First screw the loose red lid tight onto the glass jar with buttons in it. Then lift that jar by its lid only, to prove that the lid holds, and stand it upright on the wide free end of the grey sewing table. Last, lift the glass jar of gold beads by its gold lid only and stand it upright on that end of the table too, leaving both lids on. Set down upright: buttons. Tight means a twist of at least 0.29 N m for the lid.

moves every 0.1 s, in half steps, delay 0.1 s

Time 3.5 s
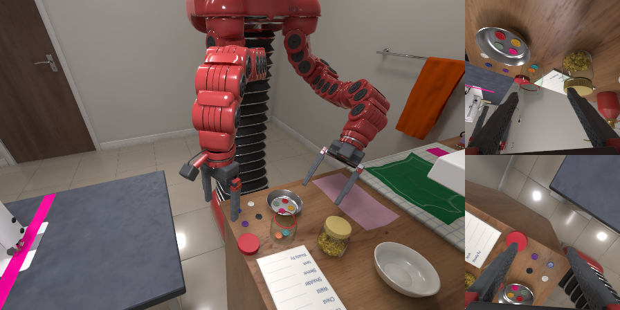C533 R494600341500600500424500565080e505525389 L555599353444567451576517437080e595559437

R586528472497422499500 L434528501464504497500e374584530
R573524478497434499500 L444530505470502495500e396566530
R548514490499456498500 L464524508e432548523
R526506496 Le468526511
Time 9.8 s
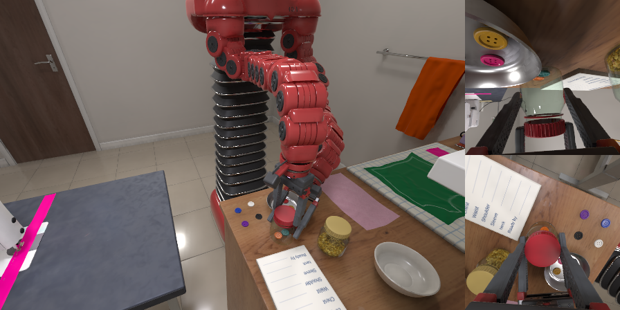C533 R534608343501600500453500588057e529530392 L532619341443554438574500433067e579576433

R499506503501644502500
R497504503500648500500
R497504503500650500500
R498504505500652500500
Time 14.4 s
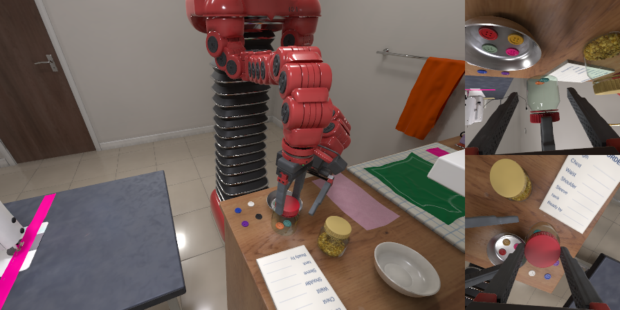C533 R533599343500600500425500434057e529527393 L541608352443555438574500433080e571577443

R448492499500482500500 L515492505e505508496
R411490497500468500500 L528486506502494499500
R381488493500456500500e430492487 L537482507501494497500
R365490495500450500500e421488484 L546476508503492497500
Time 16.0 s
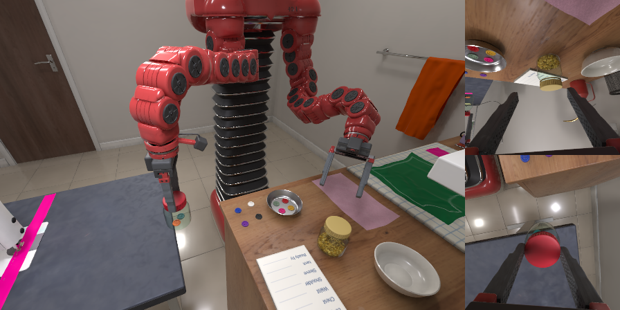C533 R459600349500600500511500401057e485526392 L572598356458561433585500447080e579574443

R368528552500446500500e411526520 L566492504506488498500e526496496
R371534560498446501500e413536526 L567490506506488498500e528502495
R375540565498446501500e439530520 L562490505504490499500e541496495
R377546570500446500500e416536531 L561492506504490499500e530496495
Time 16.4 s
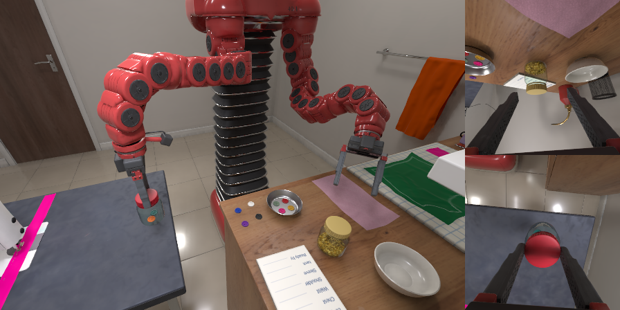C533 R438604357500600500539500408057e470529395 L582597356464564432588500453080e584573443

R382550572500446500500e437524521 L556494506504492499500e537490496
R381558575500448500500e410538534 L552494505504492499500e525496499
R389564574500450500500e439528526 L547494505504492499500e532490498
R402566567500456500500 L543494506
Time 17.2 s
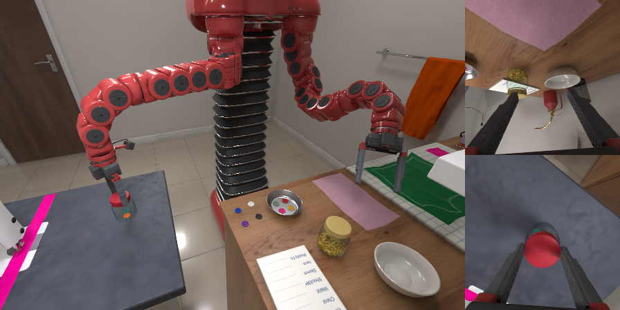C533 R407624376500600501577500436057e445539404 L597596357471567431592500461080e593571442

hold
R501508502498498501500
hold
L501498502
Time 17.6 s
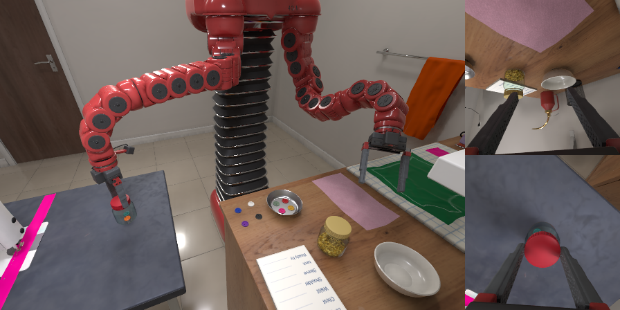C533 R406629377500600500579500438057e443542405 L599596357472567431592500462080e594571442

hold
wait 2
R501502502500500500524
hold
hold
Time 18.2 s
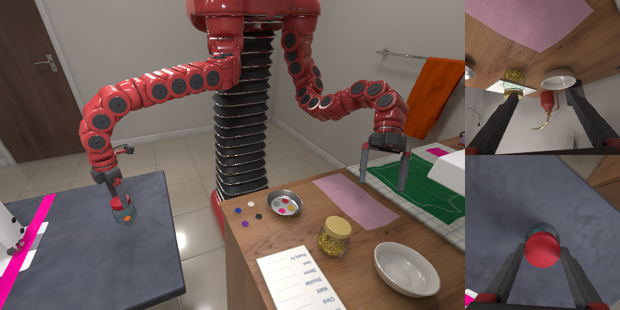C533 R406629377500600500579500438061e443542405 L599596357472567431592500462080e594571442

hold
R503490501
R504462500
R510432494498498501500
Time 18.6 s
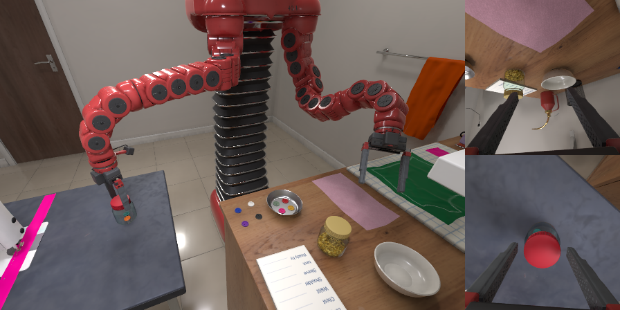C533 R406629377500600500579500438080e443542405 L599596357472567431592500462080e594571442

R532410477495492504500
R559406459493486505500
R585418443490480506500
R595434435488478507500e595494486 Le502500499
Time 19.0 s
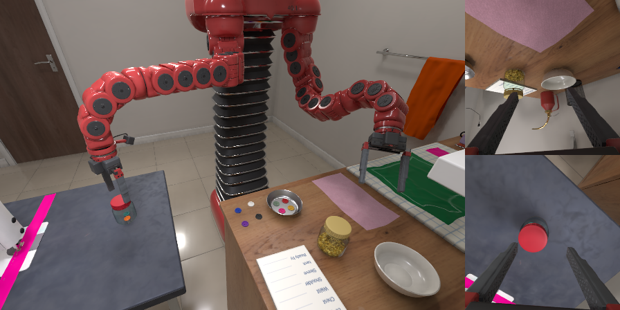C533 R411616372498600497581500442080e449536405 L599596357472567431592500462080e594571442

R576452442490484506500e572536497 Le502500499
R560468457491486506500e540570510
R548484470495486504500e517574515
R543492479497486503500e506560515
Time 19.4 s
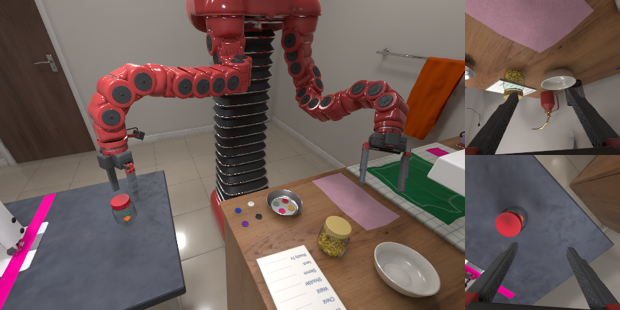C533 R422609363495599491586500449080e460538404 L599596357472567431592500462080e594571442

R541496484499488503500e502544510 L501496502
R536494483498490501500e500528506
R535492484498492501500e503520503
R534492482496492501500e508514499
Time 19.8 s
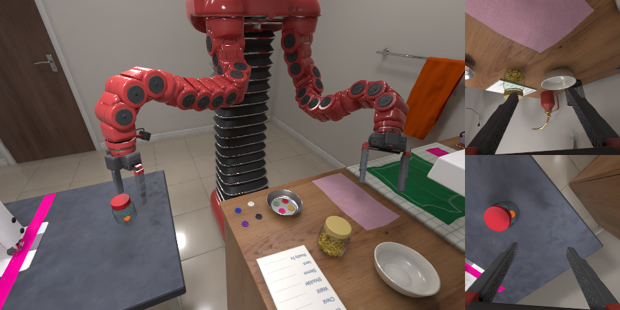C533 R428608360494599489589500454080e461546407 L599596357472567431592500462080e594571442

R553486470493488503500e509522505
R580478453489482504500e509530507
R609476444484476504500e506538509
R627478441484472504500e509542501
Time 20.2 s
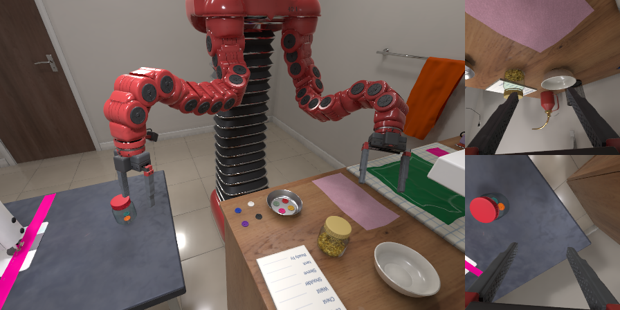C533 R436605354492598484592501460080e462549408 L599596357472567431592500462080e594571442

R637480444483470505500e520538496
R642480450482470503500
R646480455481470501500
R648482461481470501500
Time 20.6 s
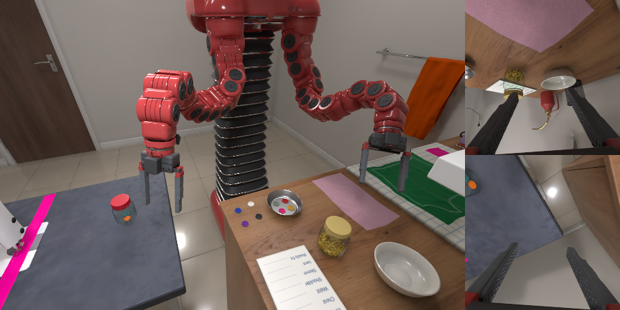C533 R457602345492596474597501475080e465554408 L599596357472567431592500462080e594571442

R647482463481470501500
R648482465481470501500
R648482467480470499500e570504492
R650482471482472498500e573504495
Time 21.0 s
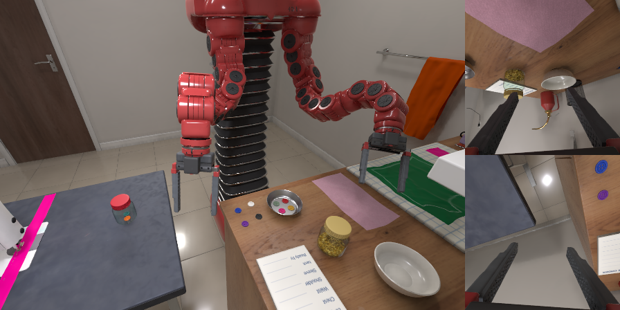C533 R480600338496593464600501491080e473557407 L599596357472567431592500462080e594571442

R652484476482472498500
R652484481480472499500
R653488489480470497500
R650490494480470497500
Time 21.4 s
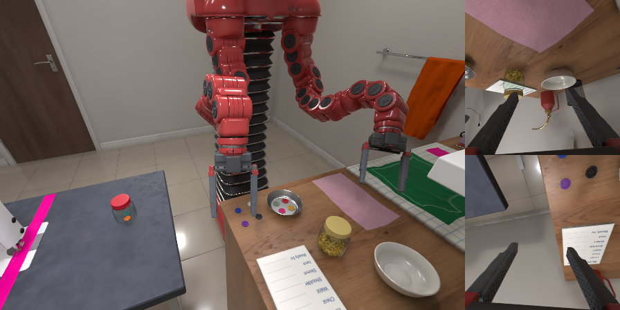C533 R506597334503589454600500508080e487559406 L599596357472567431592500462080e594571442

R652490502481470497500
R654492508481472495500
R652494515481472495500
R653496521483472494500
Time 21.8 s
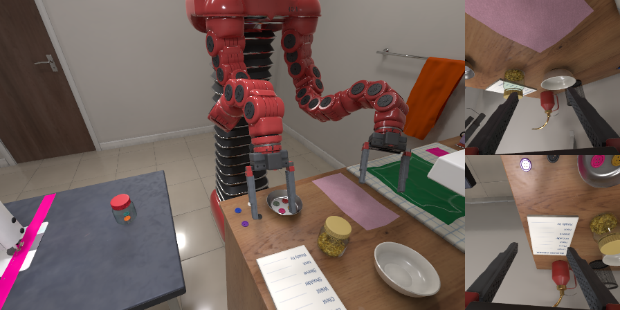C533 R527597334511584447598500521080e495562407 L599596357472567431592500462080e594571442

R644498522483474494500
R638498523484474493500
R627498521486476493500
R607498520487480494500
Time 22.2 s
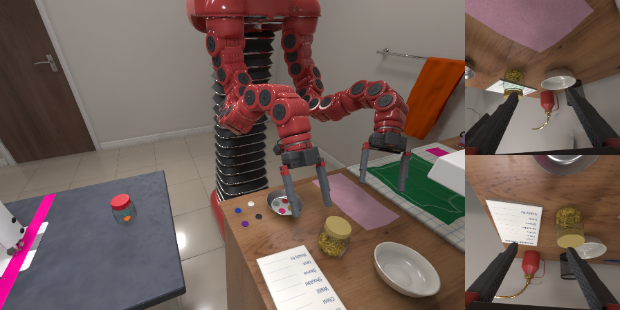C533 R549597337522579442594500535080e505567409 L599596357472567431592500462080e594571442

R575498515
R545498510495492498500
hold
hold
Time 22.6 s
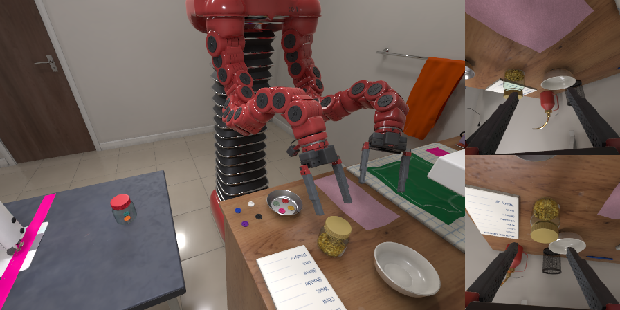C533 R561597339527576441591500541080e513569411 L599596357472567431592500462080e594571442

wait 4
R497498499
hold
hold
hold
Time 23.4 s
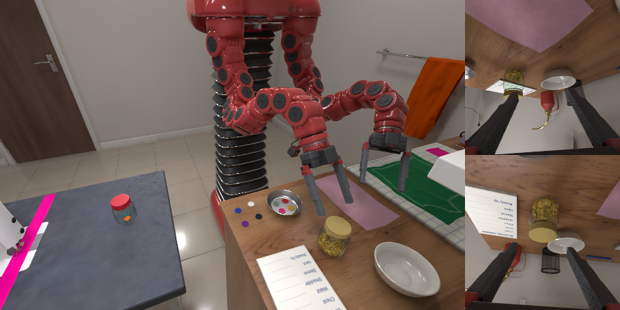C533 R562597339528576441591500542080e513569411 L599596357472567431592500462080e594571442

R503516492
R509534484
R512546476
R515548477
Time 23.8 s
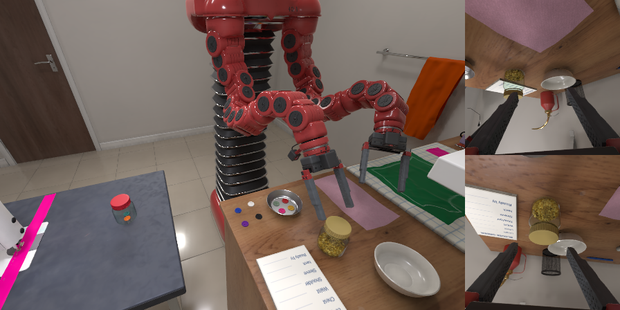C533 R562600337528576441591500542080e514570411 L599596357472567431592500462080e594571442

R511542478
R509534484
R504522490
hold
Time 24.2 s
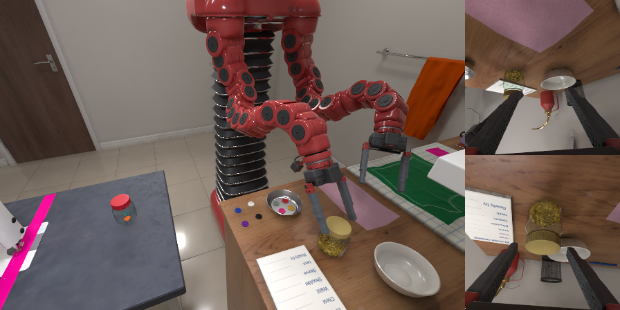C533 R564607333528576441591500542080e517573411 L599596357472567431592500462080e594571442

hold
R501500502498500501460
R501498502498500501460
R499498503500500500460
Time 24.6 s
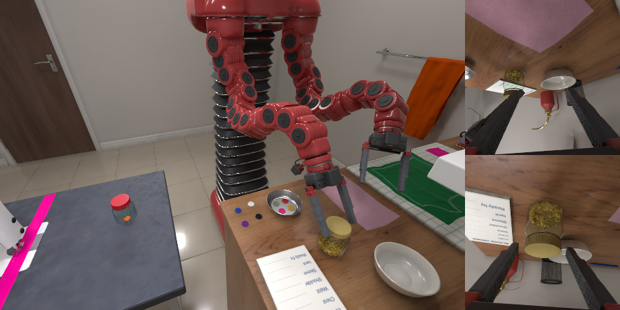C533 R564608333528575440591500542070e518574411 L599596357472567431592500462080e594571442

R499496503500500500460
R499496503500500500490
R499496503500500500490
R499496503500500500490
R498488501
R500480500
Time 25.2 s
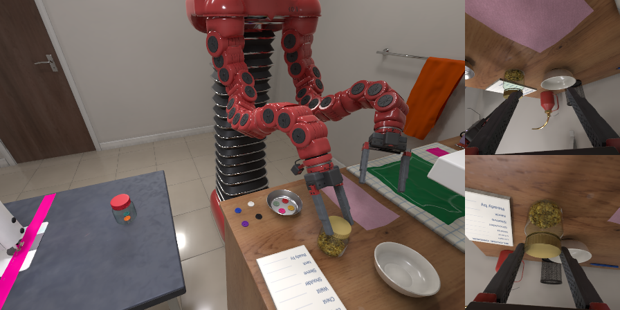C533 R564608333527575440591500542057e518574411 L599596357472567431592500462080e594571442

R500468500
R501460502
R499452503
R499448503
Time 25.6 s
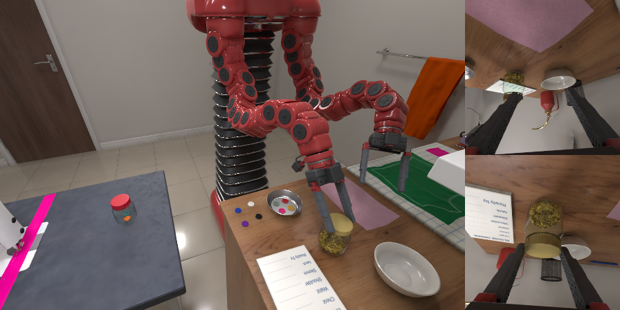C533 R565605333527576441591500542057e518572410 L599596357472567431592500462080e594571442

R499458503
hold
hold
hold
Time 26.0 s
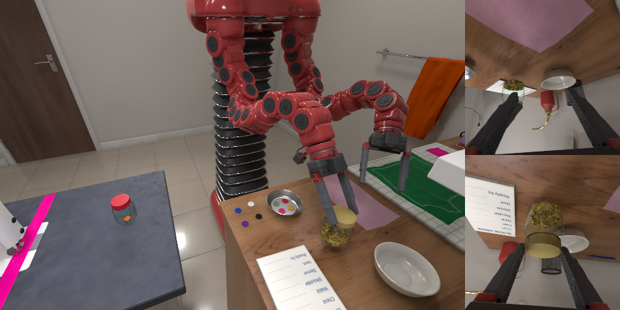C533 R564598333527576441591500542057e519568409 L599596357472567431592500462080e594571442

hold
hold
R467494492499506498500
R431492482499512498500e457492494
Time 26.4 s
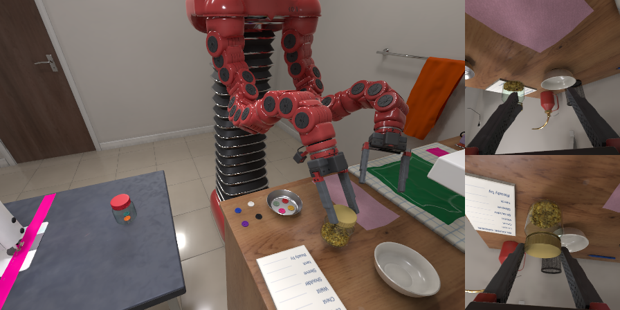C533 R564598333527576441591500542057e519568409 L599596357472567431592500462080e594571442

R394490471499518498500
R373488467500522500500
R359488465500524500500
R353490466500526500500
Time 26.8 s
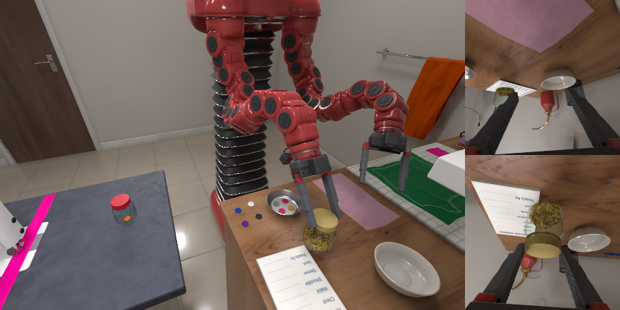C533 R549597328522575438594500533057e510567408 L599596357472567431592500462080e594571442

R350492469500526500500
R350494473500526500500
R348496481499526503500
R348498485499528503500
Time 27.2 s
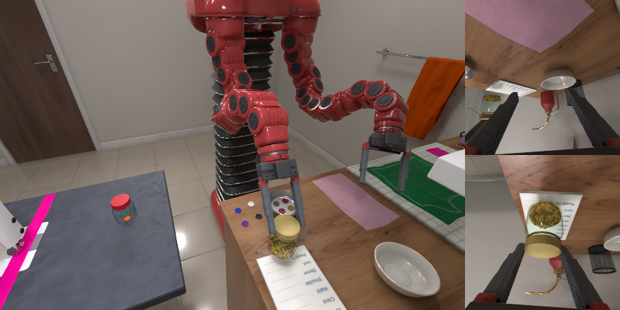C533 R523596322512575435598500518057e494565407 L599596357472567431592500462080e594571442

R346500490498528501500
R348502496500528500500
R347506500500526500500
R347508505500526500500
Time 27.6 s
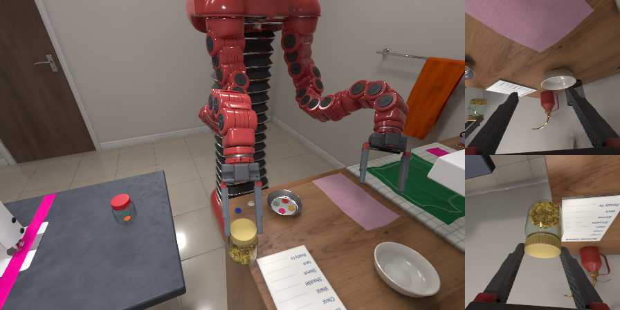C533 R502597321503575434600500505057e485565409 L599596357472567431592500462080e594571442

R347512509500526500500e431514515 Le504500499
R348514513500526500500e432520514
R350518517500526500500
R352522522498526501500
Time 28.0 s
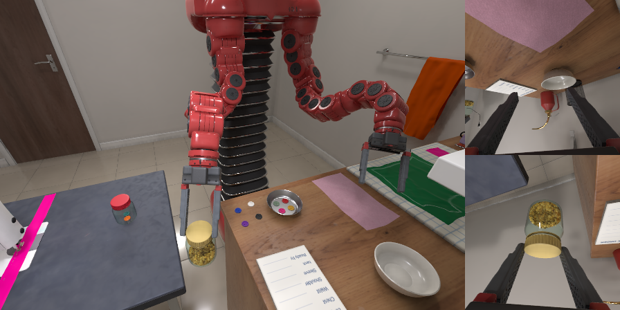C533 R478599322494575435600500491057e474567411 L599596357472567431592500462080e594571442

R354528528498526501500
R356532533498526501500
R358540539500526500500e444528533 Le504500499
R361546544500526500500e449532533 Le504500499
